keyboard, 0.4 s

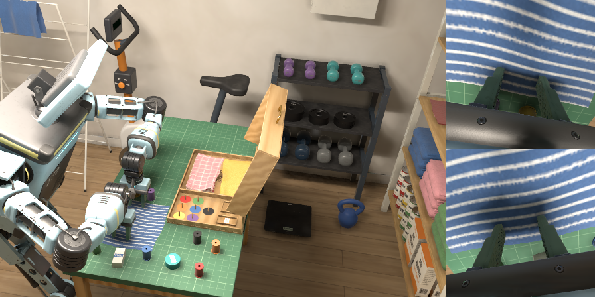R -324 1255 1210, 0 100 2, 98 1 -18, 46. L -293 1254 1388, 0 100 1, -98 0 18, 46. Base. Camera 1280, 3 57 82, 100 -4 0

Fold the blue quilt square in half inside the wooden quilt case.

R> f15 L> f16
